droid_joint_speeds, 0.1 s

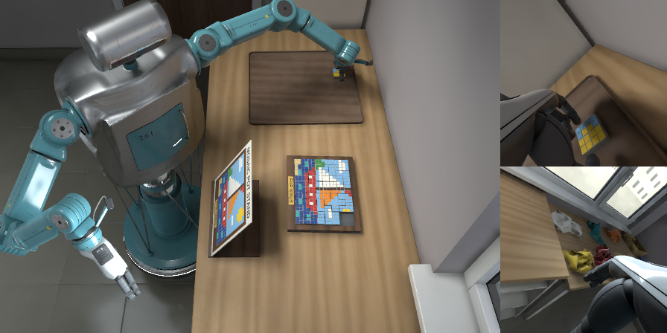R joints 48 56 -13 124 56 -101 36, 474 -329 230, 0 0 -100, 100 0 0, 96, tips 15 -12 123, 21 106 124, 4 106 125. L joints 63 91 -89 63 -108 77 -57, 205 776 29, 0 0 -100, 79 -61 0, 32, tips 16 -15 108, 16 -79 109, 7 -44 74. Torso joints 289. Base. Camera 1015 -354 1299, -45 36 -82, 65 76 -2

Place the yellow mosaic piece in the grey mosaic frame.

[0.00, 0.00, 0.00, 0.01, 0.00, 0.00, 0.00, 0.00, 0.000, 0.000, 0.000, 0.000, 0.000, 0.000, 0.000, 0.000, 0.000, -0.06, -0.01, -0.05, -0.11, 0.05, -0.16, -0.13, 0.67, 0.000, 0.000, 0.000, 0.000, 0.000, 0.000, 0.000, 0.000, 0.000, 0.000, 0.000, 0.000, 0.00]
